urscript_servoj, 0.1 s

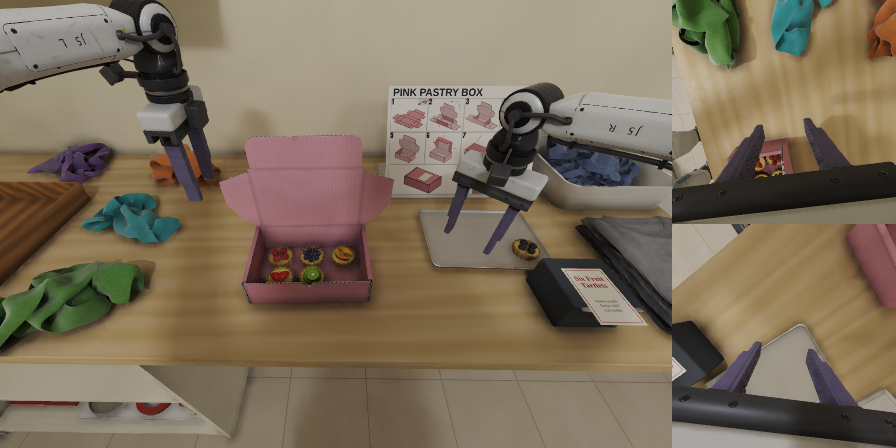R joints 101 40 -108 78 -79 81 -102, 550 -270 96, 0 0 -100, 68 73 0, 73. L joints 109 26 -115 52 -69 89 -68, 610 273 184, 1 4 -100, 100 -1 1, 64. Torso joints 371. Base. Camera 153 0 505, 73 1 -69, 1 -100 0
servoj([1.7664, 0.7010, -1.8913, 1.3543, -1.3802, 1.4118, -1.7756]) # right
rq_move(110) # right
servoj([1.9076, 0.4506, -2.0027, 0.9088, -1.1994, 1.5545, -1.1884]) # left
rq_move(127) # left
set_torso([0.371])
set_base([0.000, 0.000, 0.0000])

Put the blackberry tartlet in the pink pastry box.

servoj([1.7286, 0.7506, -1.8858, 1.2002, -1.3907, 1.4212, -1.9651]) # right
rq_move(104) # right
servoj([1.9075, 0.4500, -2.0029, 0.9077, -1.1995, 1.5550, -1.1889]) # left
set_base([0.000, 0.000, 0.0002])
